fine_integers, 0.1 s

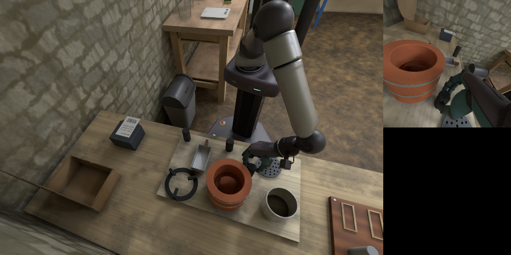R 491 220 904, 29 -2 -96, -8 -100 0, 29, tips 14 23 125, 24 67 126, 6 66 126, -10 43 56, -22 42 51. Camera 832 246 1600, -44 -39 -81, -55 83 -10
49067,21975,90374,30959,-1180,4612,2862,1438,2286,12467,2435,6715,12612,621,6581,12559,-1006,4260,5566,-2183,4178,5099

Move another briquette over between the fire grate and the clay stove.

49031,22019,90589,30978,-975,4598,3472,1440,1890,12463,2429,7107,12603,621,6985,12554,-1056,4217,5610,-2141,4178,5093
